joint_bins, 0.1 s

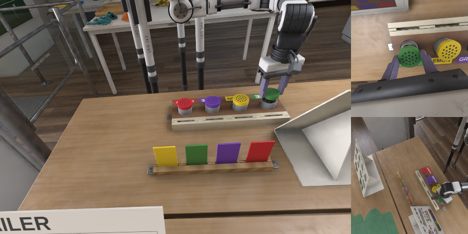R joints -64 93 86 104 86 93 153, 725 99 84, 0 0 -100, -24 -97 0, 51. Torso joints 632. Base. Camera 1087 -356 478, -70 22 -68, 38 92 -9

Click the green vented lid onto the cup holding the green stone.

128 127 129 128 129 127 128 82 128 128 128 128
